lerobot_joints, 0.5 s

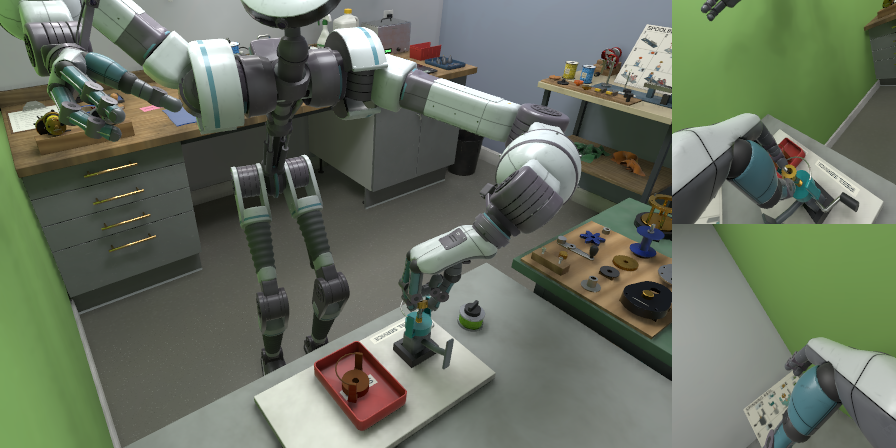R joints 56 140 -25 135 -55 -13 -109, 595 -349 518, 57 73 -38, 82 -54 19, 119, tips 21 -14 152, 30 130 154, 6 130 155. L joints 109 40 -75 91 115 -69 -54, 733 48 153, -2 -12 -99, 15 98 -12, 7, tips 22 -39 153, 23 -79 155, 9 -54 84. Torso joints 379. Base. Camera 1271 -335 735, -78 31 -54, 37 93 0
{"right_j1.pos": 55.6, "right_j2.pos": 140.3, "right_j3.pos": -25.0, "right_j4.pos": 134.9, "right_j5.pos": -54.5, "right_j6.pos": -12.8, "right_j7.pos": -108.8, "right_grip.pos": 100, "right_thumb_x.pos": 21.3, "right_thumb_y.pos": -13.6, "right_thumb_z.pos": 151.9, "right_index_x.pos": 29.9, "right_index_y.pos": 129.6, "right_index_z.pos": 153.6, "right_middle_x.pos": 5.8, "right_middle_y.pos": 130.3, "right_middle_z.pos": 154.5, "left_j1.pos": 109.2, "left_j2.pos": 40.1, "left_j3.pos": -74.9, "left_j4.pos": 91.3, "left_j5.pos": 115.3, "left_j6.pos": -69.5, "left_j7.pos": -53.6, "left_grip.pos": 6, "left_thumb_x.pos": 21.8, "left_thumb_y.pos": -39.1, "left_thumb_z.pos": 153.2, "left_index_x.pos": 23.2, "left_index_y.pos": -79.0, "left_index_z.pos": 154.7, "left_middle_x.pos": 9.1, "left_middle_y.pos": -54.2, "left_middle_z.pos": 84.2, "t1.pos": 378.7, "forward.pos": 0.0, "left.pos": 0.0, "turn_left.pos": 0.0}

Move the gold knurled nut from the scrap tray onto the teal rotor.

{"right_j1.pos": 55.5, "right_j2.pos": 140.3, "right_j3.pos": -24.9, "right_j4.pos": 134.9, "right_j5.pos": -54.5, "right_j6.pos": -12.8, "right_j7.pos": -108.8, "right_grip.pos": 100, "right_thumb_x.pos": 21.2, "right_thumb_y.pos": -13.5, "right_thumb_z.pos": 151.9, "right_index_x.pos": 30.0, "right_index_y.pos": 129.5, "right_index_z.pos": 153.6, "right_middle_x.pos": 5.7, "right_middle_y.pos": 130.2, "right_middle_z.pos": 154.5, "left_j1.pos": 108.6, "left_j2.pos": 38.9, "left_j3.pos": -74.4, "left_j4.pos": 89.4, "left_j5.pos": 116.6, "left_j6.pos": -72.5, "left_j7.pos": -58.1, "left_grip.pos": 0, "left_thumb_x.pos": 22.3, "left_thumb_y.pos": -43.2, "left_thumb_z.pos": 152.2, "left_index_x.pos": 23.5, "left_index_y.pos": -75.0, "left_index_z.pos": 153.7, "left_middle_x.pos": 9.1, "left_middle_y.pos": -54.3, "left_middle_z.pos": 84.4, "t1.pos": 378.7, "forward.pos": 0.0, "left.pos": -0.1, "turn_left.pos": 0.0}
